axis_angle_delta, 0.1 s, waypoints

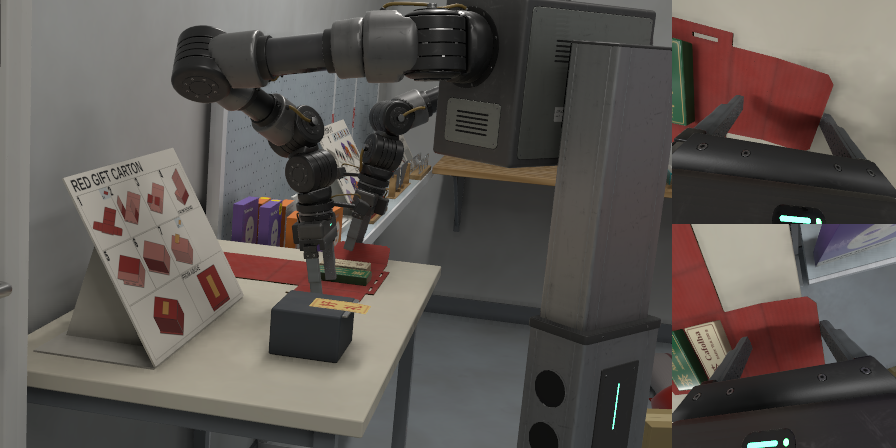R 554 -37 38, 12 19 -97, 61 -79 -7, 96. L 312 245 39, -11 -14 -98, -62 78 -4, 107. Base. Camera -1063 1398 506, 75 -64 -20, -64 -77 7

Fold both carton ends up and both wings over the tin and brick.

right position: -1.5 0.6 1.5; rotation: 0.63 0.74 0.24 1.2; gripper: 9.5
left position: 0.1 -1.4 1.5; rotation: -0.82 -0.58 -0.01 1.1; gripper: 10.6
base: 0.1 0.0 0.0
